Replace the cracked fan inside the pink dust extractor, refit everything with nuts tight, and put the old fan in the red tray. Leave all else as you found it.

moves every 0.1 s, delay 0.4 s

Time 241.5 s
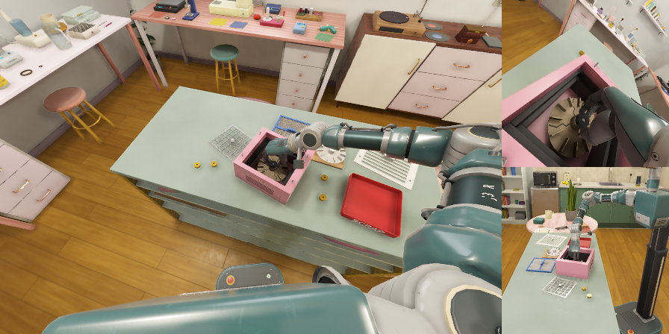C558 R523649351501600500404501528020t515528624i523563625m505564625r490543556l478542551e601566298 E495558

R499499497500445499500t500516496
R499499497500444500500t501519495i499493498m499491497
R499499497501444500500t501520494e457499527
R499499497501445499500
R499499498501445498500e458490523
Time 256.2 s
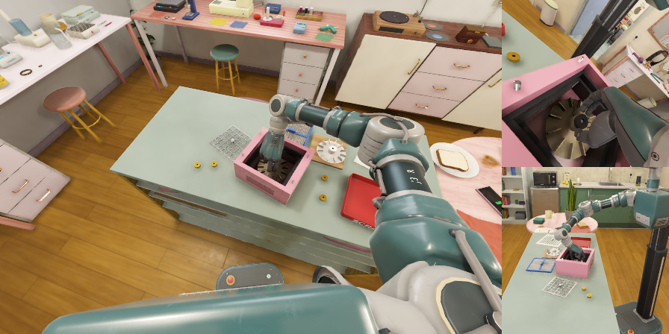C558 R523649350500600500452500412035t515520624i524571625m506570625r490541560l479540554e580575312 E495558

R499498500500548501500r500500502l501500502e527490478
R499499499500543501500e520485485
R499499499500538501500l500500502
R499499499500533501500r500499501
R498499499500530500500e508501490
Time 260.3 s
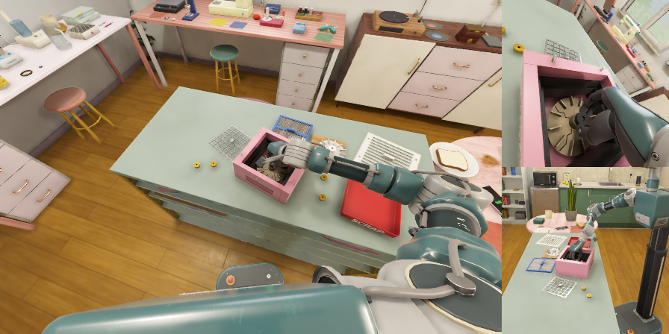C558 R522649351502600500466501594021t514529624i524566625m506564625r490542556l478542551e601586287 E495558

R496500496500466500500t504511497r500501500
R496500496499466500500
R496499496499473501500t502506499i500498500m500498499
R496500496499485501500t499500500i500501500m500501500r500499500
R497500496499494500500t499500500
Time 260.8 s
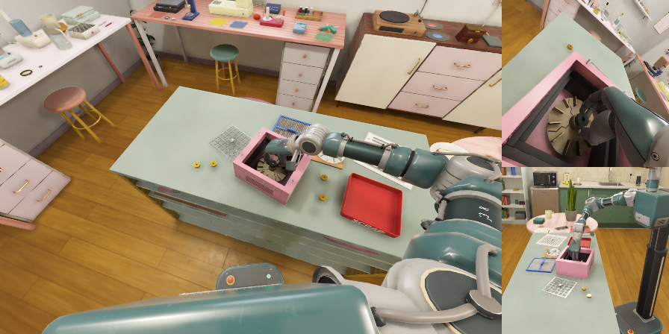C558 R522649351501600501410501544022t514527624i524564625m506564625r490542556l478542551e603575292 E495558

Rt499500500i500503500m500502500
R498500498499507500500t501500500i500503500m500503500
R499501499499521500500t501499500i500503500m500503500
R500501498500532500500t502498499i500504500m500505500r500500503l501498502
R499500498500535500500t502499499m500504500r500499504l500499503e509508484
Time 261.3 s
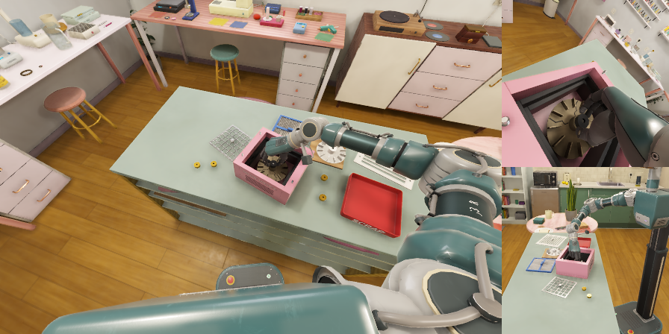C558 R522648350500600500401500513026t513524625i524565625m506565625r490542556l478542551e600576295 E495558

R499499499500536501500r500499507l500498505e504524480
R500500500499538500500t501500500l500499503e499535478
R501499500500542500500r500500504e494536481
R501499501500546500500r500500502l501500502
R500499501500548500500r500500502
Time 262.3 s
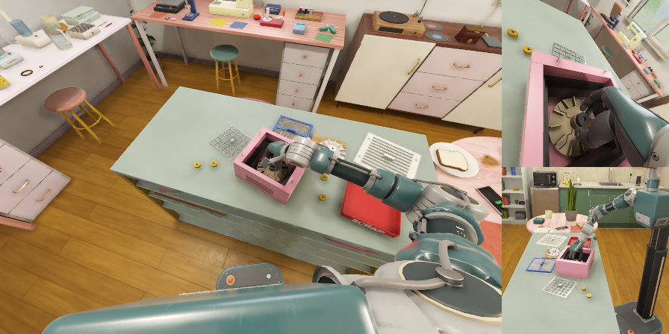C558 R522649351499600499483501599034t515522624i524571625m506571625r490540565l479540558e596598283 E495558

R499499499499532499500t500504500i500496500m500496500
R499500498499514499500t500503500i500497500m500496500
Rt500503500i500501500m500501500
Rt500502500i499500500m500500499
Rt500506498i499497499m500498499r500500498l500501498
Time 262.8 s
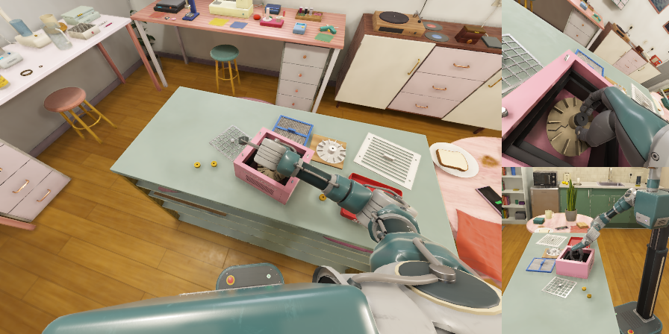C558 R523648351499600500565500576026t515526624i524568625m506567625r490540566l478539560e576611288 E495558

Rt500510497i499495499m500495499r500500497l501500497
R498500499500498500500i500495499r500500497l501501497
R498499499500482500500i500495499r500500497l501501497
R498499500501462500500t501506498m500498499r500500497e537480493
R498499499501452500500t501505499i500496499r500500497l500500498
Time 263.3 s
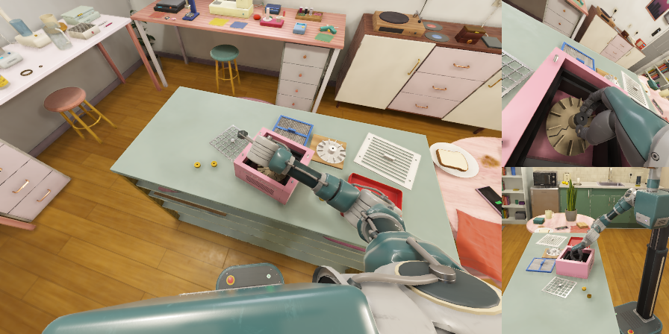C558 R523648350500600500570500572024t516528624i523567625m506566624r490540565l478539559e575611288 E495558

R497499499501451500500t502505500m500499500r500500497l500500498
R496500499500451500500l500500498
R496500498500451500500r500501498l500501498e533467494
R496500498501451500500m500498499
R496500497500452501500t502506498m500496499r500501499
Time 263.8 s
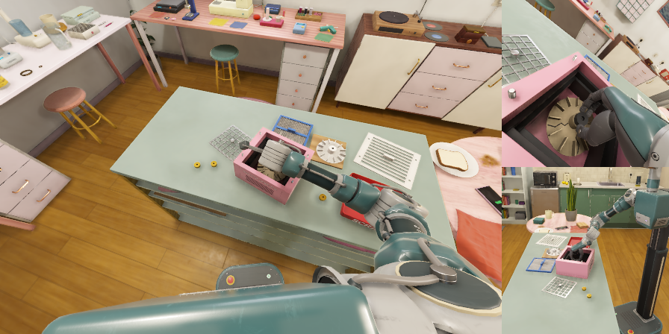C558 R523649351500600500531500595022t515528624i524567625m506564624r490540560l479540555e587605286 E495558

R496500497500456501500t502508498i499496499r500501499l500501499e512470508
R496500497500461501500t503507498
R497499497500463501500t503508498r499501499
R496500497500463500500r499501499
R496500497500462500500
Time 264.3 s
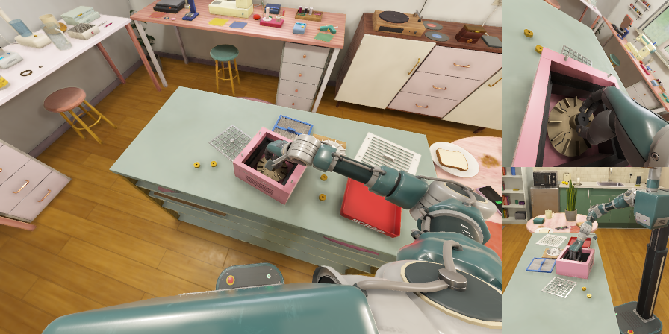C558 R522649351501600500439501579022t514528624i524566625m506565625r490541558l478541552e603585285 E495558

R496499496500470500500
R496499496499484500500
R496499496499494500500
R497498496
R497497496
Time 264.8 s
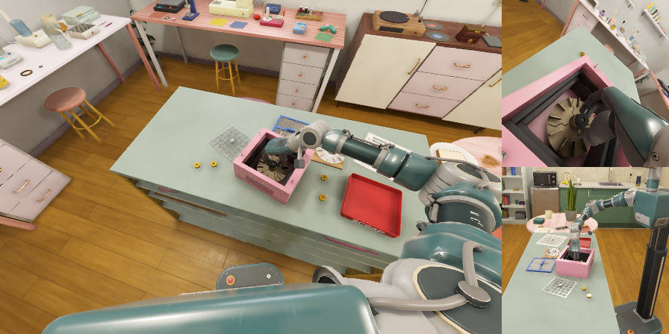C558 R522649351501600501404500529022t515527624i523565625m506564625r490543556l478542551e601581290 E495558

R497496497
hold
hold
Ri500499500l500500499
hold
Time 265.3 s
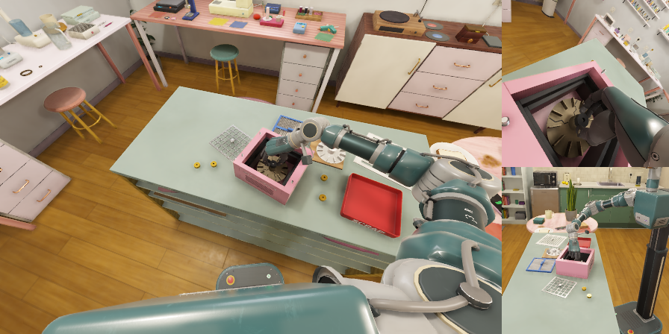C558 R522648350500600501401500515023t515527624i523565625m506564625r490543556l478542551e600581291 E495558

hold
R497499497t501505499i500499500m500498499
R497501497t500499500i500500499m500499500l500500501
R497501497i500501500m500501500
R498501497499503500500t500499500i500502500m500502500
R499501498499517500500t501499500i500503501m500503500
R499501499500532500500t501499500i500504500m500503500e510502486
R499500499500539500500t501498500i500502500m500503500e507515480
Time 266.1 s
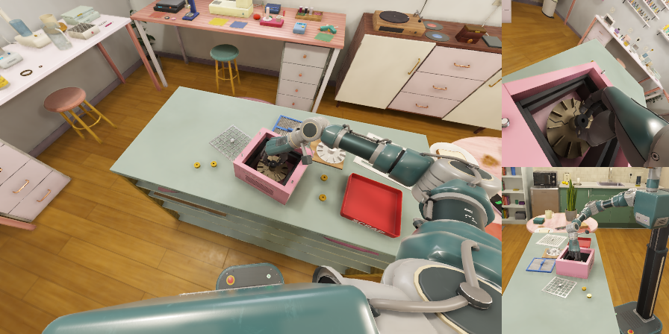C558 R522648350500600501401500515025t514525625i523565624m506564625r490543556l478542551e600581291 E495558

R499499499500540500500e500530476
R500500500500542500500i500501500m500503500r500500503l500500501e493538475
R500500500500545500500r500499504l501498505
R500500500500547500500i500502501l501499503
R500499500500548500500t500501500m501501500r501497504l501498505
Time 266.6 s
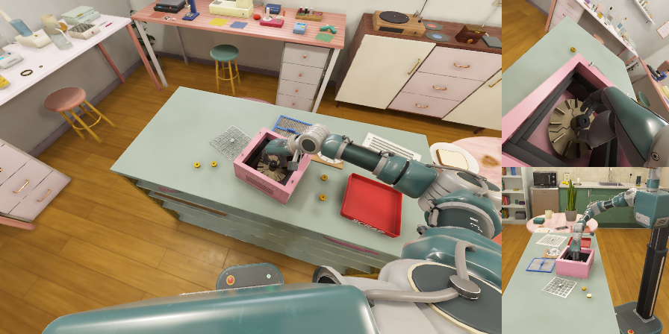C558 R522649350500600500422500563032t515522625i523569625m506569625r489543556l477542551e603588284 E495558

R500499500499550500500r500498504
R500500499499550500500r500498503
R500500499499550499500t500504500i500496500m500497500r500500503l501500502
R500501498499550499500t500506500i500494500m500495500
R499500498499545499500i500494500m500495500r500501502e454520512
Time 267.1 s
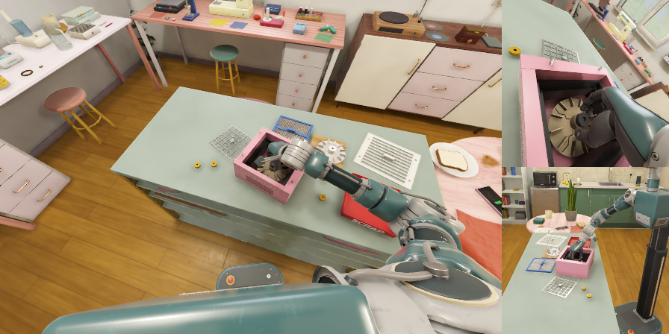C558 R522649351499600500497500600034t515522625i524571626m506571625r490540563l478539557e592606279 E495558

R499500498499528499500t500501500i500493500m500495500
R499499498499511499500t500499500i500499500m500495500
R500500498t500504499i500497499m500499499
Rt501509498i499495498m500497498r500500498l500500498
Rt501513497i499493498m499496498r500500497
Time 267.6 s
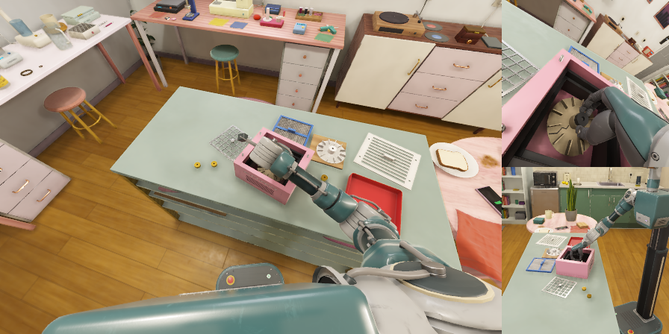C558 R522648351499600500566500575025t515527625i524566626m507567625r490540566l479539559e573617282 E495558

Rr500500497l501500497
R499500498500495500500r500500497
R499499498500475500500t500510497r500500497l501501498
R498499499501455499500t500509498r500500497l500500498e547479491
R498499499501445499500r500500497l500500498
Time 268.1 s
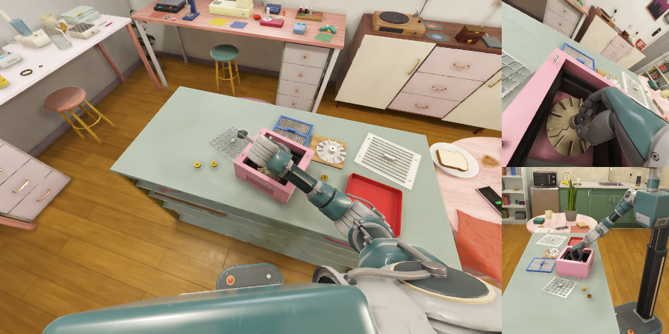C558 R523648351500600500569500572022t515528624i524565626m506566625r490540563l479539557e570618283 E495558

R497499498500443500500l500500498
R497500498500443500500r500501497l500501498
R497500498501444501500
R497500497501449501500e528460508
R497499498500454501500t501508498r500501499l500501498
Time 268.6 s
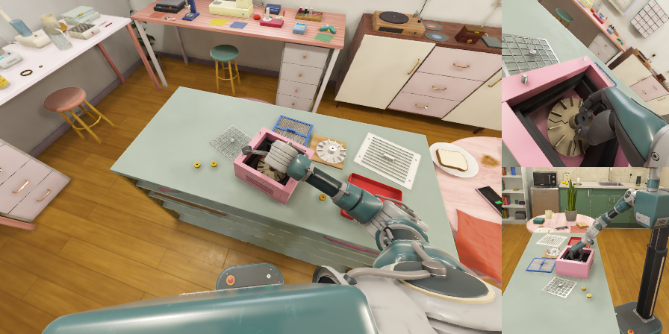C558 R522649351501600499502501600022t515529624i524565626m506566625r490540559l479540554e590607279 E495558

R498499498500457500500
R498499498500458500500t501505499i499497499m501497499r499502499l500501499
R498500498500458500500t501506499i499498499r499501500l500500501
R497499498500456501500
R497499498500453501500t501508498r500500501
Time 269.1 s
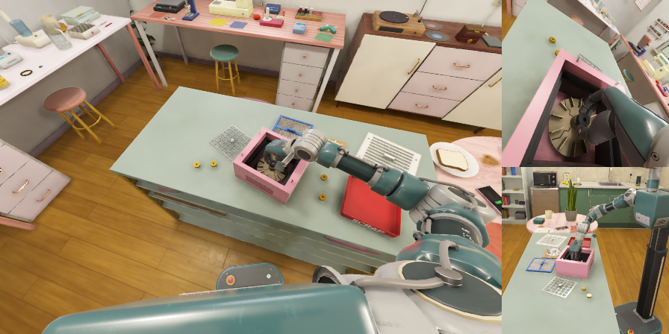C558 R522649350501600499422501563021t514528624i524563625m505566625r490541557l478541551e602589283 E495558

R497499498500449500500t501510497
R497500498500446500500t500511497i500497499r500501499l501500499
R497500498500444500500
R497499497500443500500i500498500l500500499e459494534
R497499497500442499500t498511498
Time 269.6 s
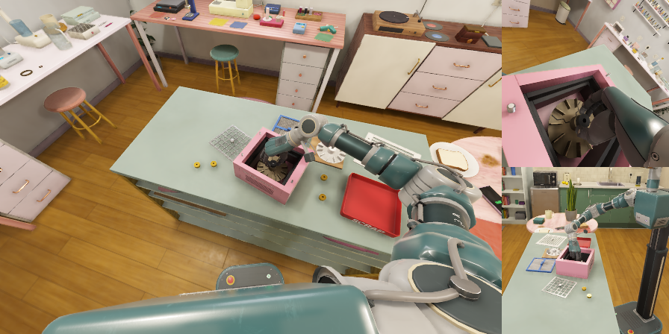C558 R522648350501600500401501484022t516526624i523563625m506565625r490542557l478542552e594588294 E495558

R497499497500442499500e459489529
R497499497500443499500
R497499496500443499500t497512497e468483521
R497499496500455499500e477478518
R498499496499476499500e488483511
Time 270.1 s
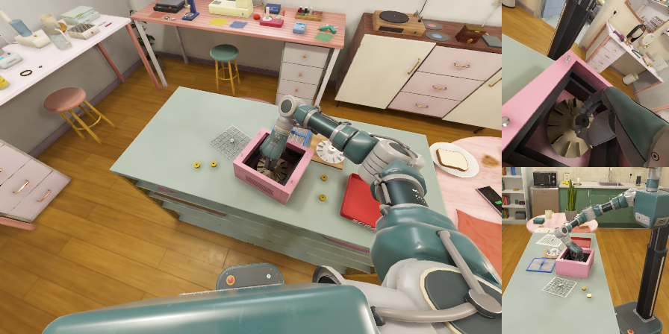C558 R522648350500600501463500407023t516525625i524562625m506564624r490543556l478542551e574585310 E495558

Re495494504
R497498496
R497497496t496512497
R497496496
hold
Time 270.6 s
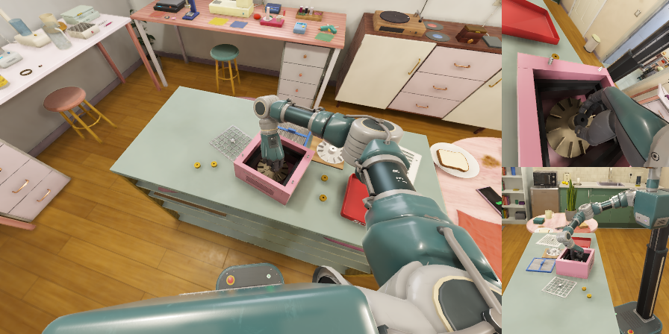C558 R523648350500600500523500403023t516526625i524563625m506564624r490543556l478542551e565577317 E495558

R498497496
hold
hold
R498499496t498509498i500498500
R498501496t499503500i500499500
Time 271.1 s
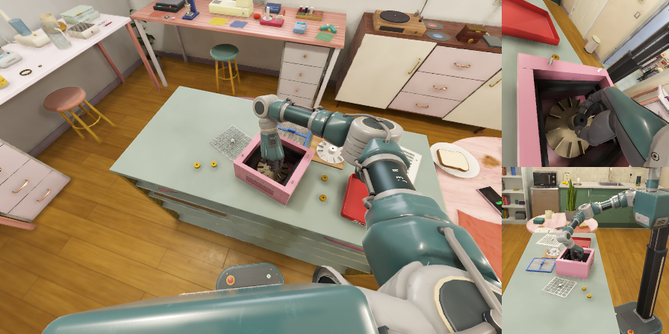C558 R523647349500600499523500403023t515525625i524563625m506564624r490543556l478542551e565577317 E495558

Rt500499500i500501500m500501500
R498501497501503500500i500502500m500502500
R498501498501522500500t499500499i500503500m500503500
R499501499500544499500t499499499i500503500m500503500e519507490
R500501499499555500500t499497500i500507500m500505501r500499501l500499501
R500500499500557500500t500498500r500500503
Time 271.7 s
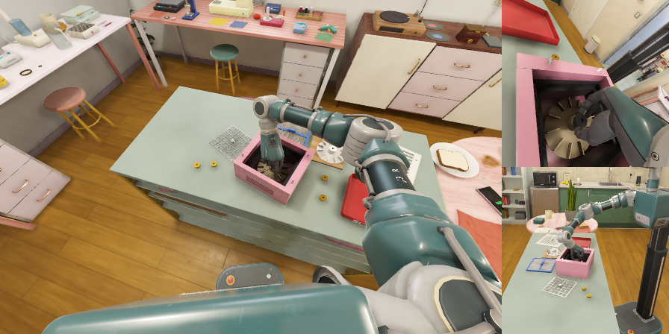C558 R522647349500600500523500403027t516522625i524563626m506564624r490543556l478542551e566577317 E495558

R500499499500557500500t500500499m500503501r500498506l501498505e540505476
R499499499500557500500t500502499m500502500r500499503l501499504
R499499499500557501500t500502500r500497504
R499499499500556501500t500502500r500498503l500500502e539498468
R499499500500552501500r500499503
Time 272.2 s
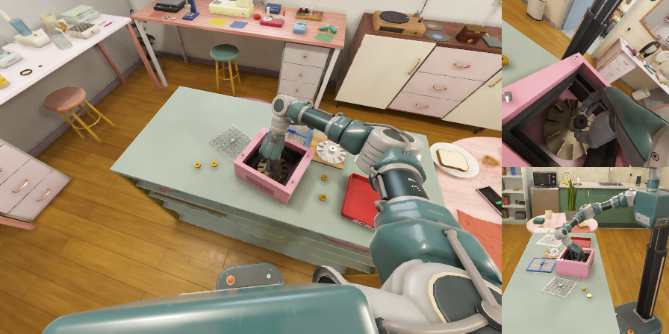C558 R522648349500600500444500417036t515519625i524571626m507570625r490542558l478540552e581581308 E495558

R499500500500548501500r500500502l500500502
R499500499500544501500l501500502
R499499499501541500500r500501501
R499499498500539500500r500501501l501500501e510509482
R499499498500539501500l500500501e503528477
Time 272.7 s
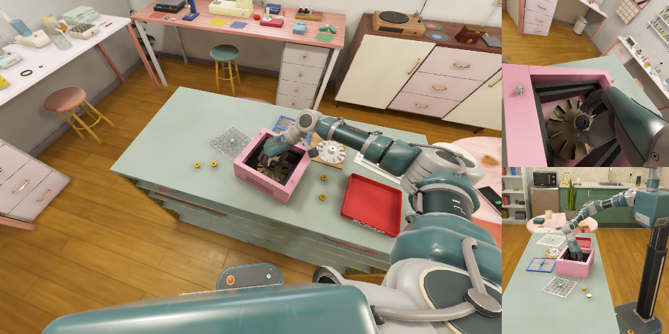C558 R522649350501600500400501493035t515522624i524572626m507571625r490539564l478539557e597580296 E495558

R499499499500541501500e496540475
R500499500500544500500e487545477
R501499501500550500500
R501500501500555500500
R500499501500556500500
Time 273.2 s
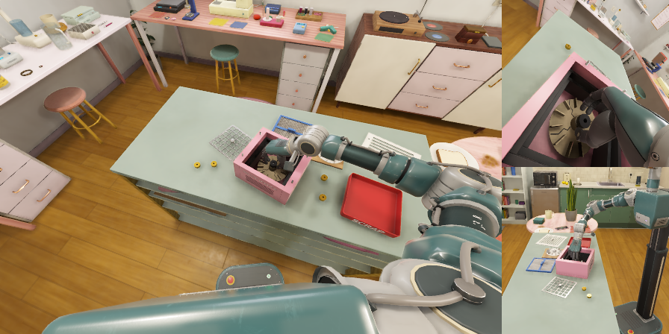C558 R522649350500600499428501570035t515522624i524572626m507571625r490540566l479539559e603588283 E495558

R500500499500557499500t500502500i500496499m500498500
R500500499499557499500t500504500i500494499m500495500
R499500498499553499500i500495500
R499500498499534499500t500504500i500497500m500495500
R499500498499514499500t500503500i499501500m500495500
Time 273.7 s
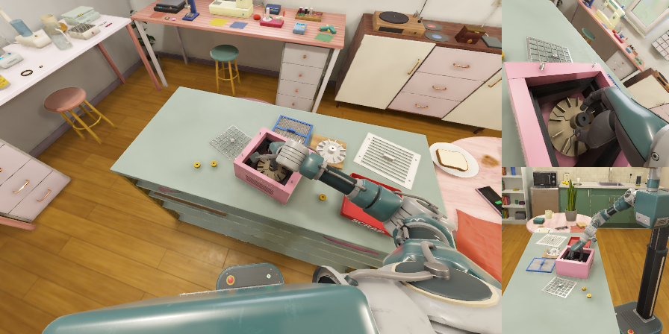C558 R522648351499600500514500599035t515522624i524572626m507571625r490540566l478539559e586610281 E495558

Rt500503500m499500500
Rt500499500i499499500m500499500
Rt500504499i500496500m500498499r500500499l501500499
Rt500505499m500497499r500500497l501500497
R499499499500496500500t500504499e506496502
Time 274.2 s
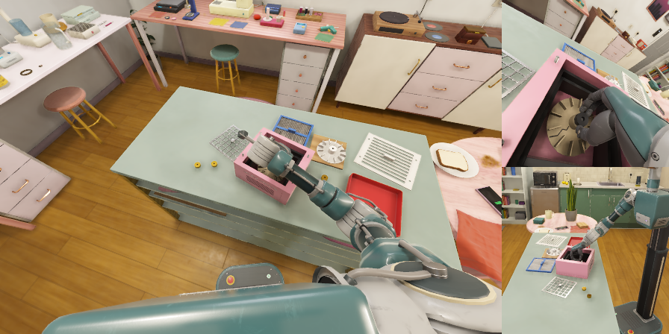C558 R523648350499600500570500572025t515527624i524567625m507565625r490540566l478539559e571617283 E495558

R498499499500477500500t501504499m500497499r500500497l500500498e526489497
R497499499501456500500t501505499i499496499r500500497l500500498
R497499499501445500500l500500498
R496499499501444500500r500500497l500501498e550466491
R496499498501444500500t501506499i500495499l500501498
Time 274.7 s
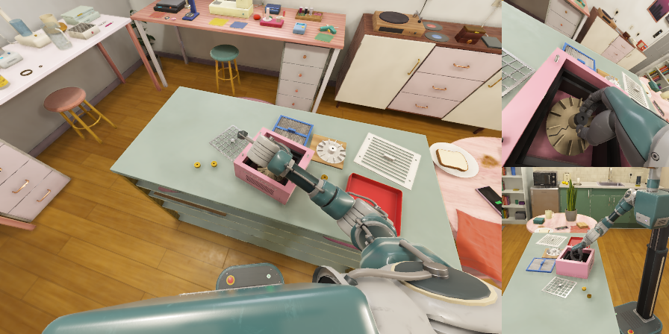C558 R523648350500600499559500580023t515528624i524567626m506565625r490540563l479539556e575615283 E495558

R496499497500444500500m500496499r500501498l500501498
R495499497500449500500t502507498i500494498r500501498l500501498e526462506
R496500497500455501500m500495498r500501498
R496500497500459501500l500501499
R496499496500460501500t504508498i499496499r500501499
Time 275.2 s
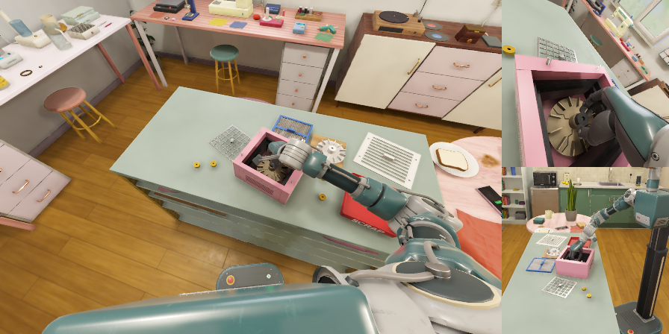C558 R522648351501600500472501596022t514529624i524567626m506565625r490540559l478540553e595602280 E495558

R497499496500460500500
R496500496499458500500
R496499496499454500500r499501499
R496499496499450500500
R496500495499446500500
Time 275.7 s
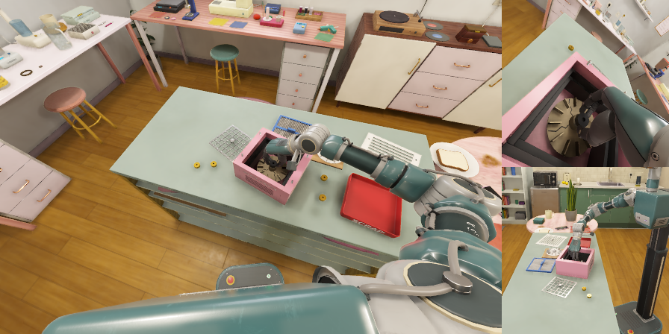C558 R522648350501600501412501547022t513528624i524565625m506564625r490542557l478542551e602587284 E495558

R497499495499444500500
R497499495499443499500i500498500m500499500
R498499495499443499500e458490534
R498499495499443499500e459487531
R499499496500443498500e460490526
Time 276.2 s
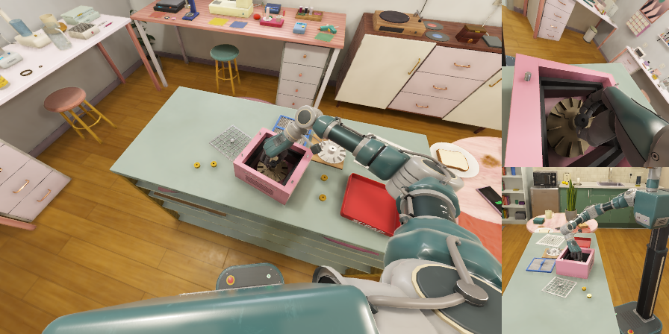C558 R522648350500600501408500461022t515526624i523564625m506563624r490543556l478542551e592587296 E495558

R499499496500442498500e464488522
R499499496499449498500e471483519
R499499497499470498500m500498499e483486512
R500499497499489499500
R500498497t500511498e497494503
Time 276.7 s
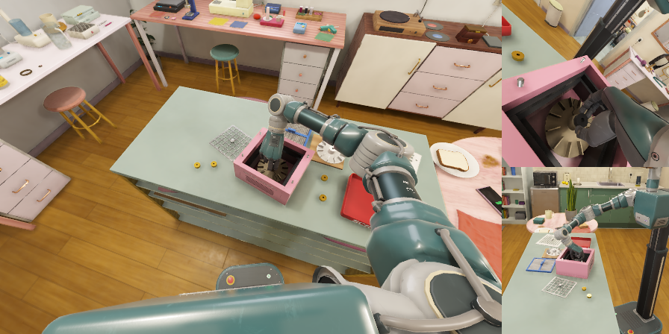C558 R522648350499600501497501400023t516525624i524564625m506562625r490543556l478542551e569582314 E495558

R500497497t500510498e498493503
R500497497500500498500
R500497497
hold
R500498497
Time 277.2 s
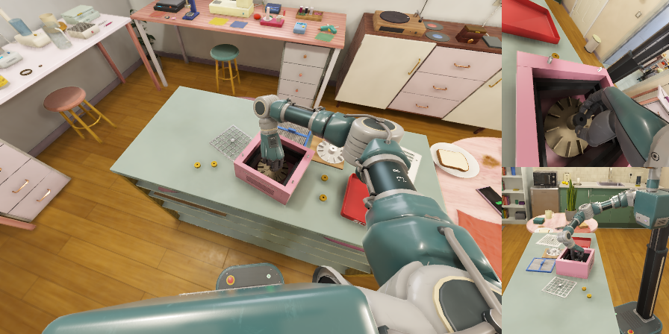C558 R522647350498600500524500403021t516526624i524564625m506561624r490543556l478542551e566577317 E495558

Rt502511498i499497499m500498500
Rt501511498i499496499
hold
hold
R500501498t501507499i500498500
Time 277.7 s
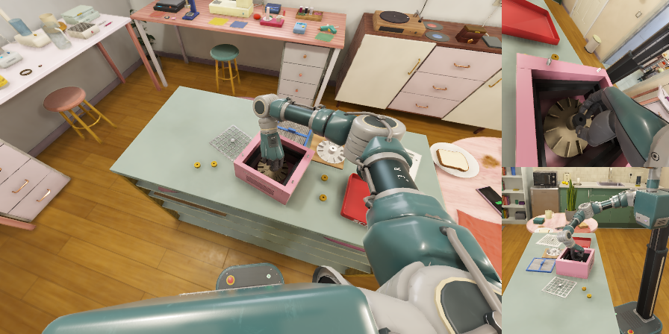C558 R522646350499600500524500403022t515526624i524564625m506561624r490543556l478542551e566576317 E495558

R500502498t500502500i500499500m500500499
R500503497t500499500i500501500m500501500
R500502498500504499500t501499500i500502500m500502501
R499501498500523499500t501499500i500503500m500503501
R499500499500544500500t501499500i500503500m500503500
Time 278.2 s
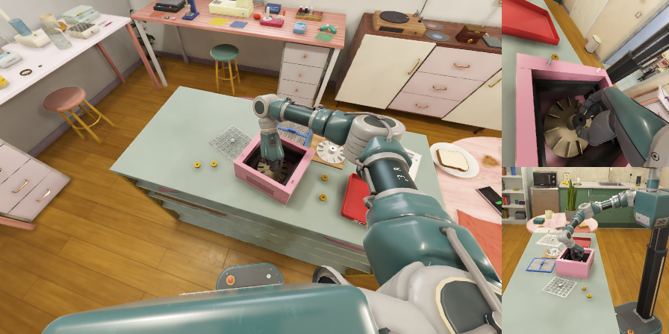C558 R522647350499600500524500403021t514526625i523564625m506560624r490543556l478542551e566576318 E495558

R500500499500554500500t501497499i500505500m500508500r500499502l500500501e530507485
R500499499499556500500r500499504l501497503
R498499499500557501500i500503500m500506501l500499503
R498499499500557501500t500501500r500499506l501498505e542503471
R498498500500557501500t500502500
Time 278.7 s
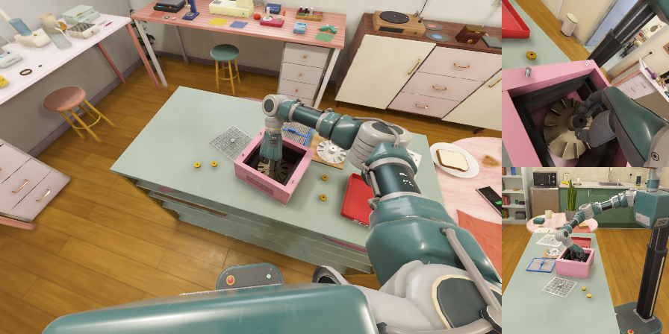C558 R522648349500600500472500404031t515521625i523568625m506565624r490542557l478542552e573579313 E495558

R499498500500556501500r500499505l501499504
R499499500500552501500r500500502e533495472
R499499500500548501500r500500502
R498499500500544501500
R498499499500540501500
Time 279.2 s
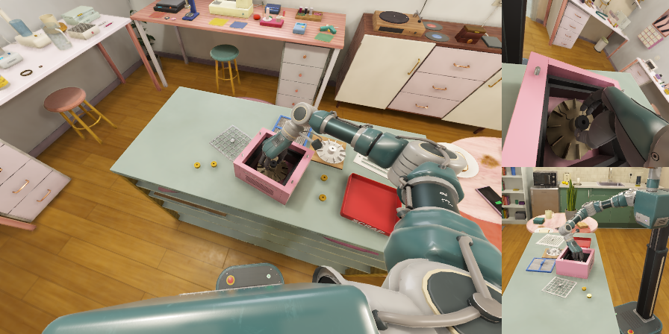C558 R522648350501600500403501475035t515521624i523571625m506571625r490540564l479539558e594580299 E495558

R498499499500538501500e509510482
R499499498500538500500e504526478
R500500499500541500500e497538476
R500499501500544500500e488545478
R501499501500549500500
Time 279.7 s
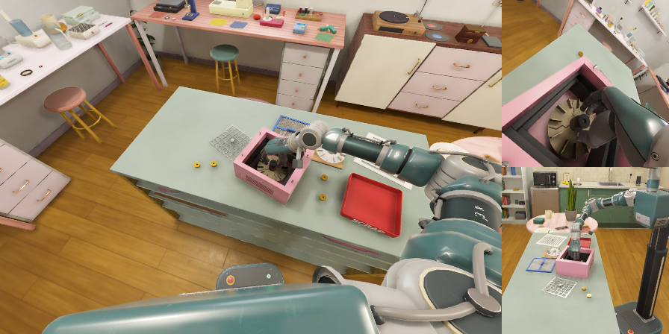C558 R522648350500600499411501545034t515522624i523571625m506571625r490540566l479539559e603577291 E495558

R501500500500554500500
R500500500500556500500
R500500500500557499500t500502500i500498500m500498500
R500500499499557499500t500504500i500495500m500495500
R500500498499555499500t500504500
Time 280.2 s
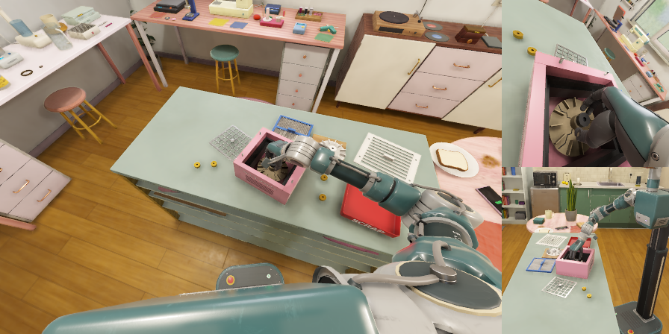C558 R522648351499600499481500598034t515522624i523571625m506571625r490540566l479539559e596600281 E495558

R499500498499537499500t500504500i500495500m501495500
R499500498499515499500t500503500i500495500m501495500
R500500498499503499500t500503501i501500500m500499500
Rt500502500i500499499m500498499
Rt500506498i499496498m499497498r500500498l500500499
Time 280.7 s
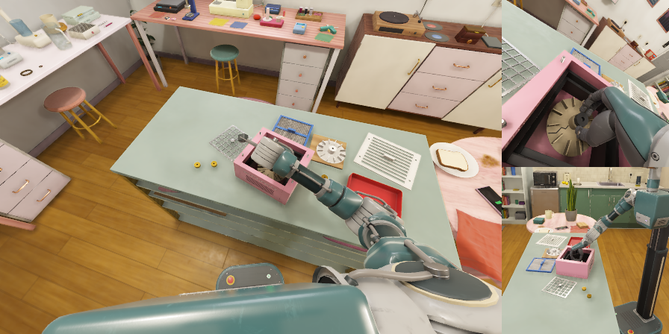C558 R522648351499600501565500576026t515526624i523567625m506567625r490540566l479539559e576614284 E495558

Rt501510497i499493498m500495498r500500497l501500497
R499499499500498500500r500500497
R498499499500479500500r500500497l501501497e523490497
R497499499501457500500i499494499r500500497
R497499499501446500500t500508498r500500497l500500498
R496499498501444500500m500497499r500500497l500500498e549466490
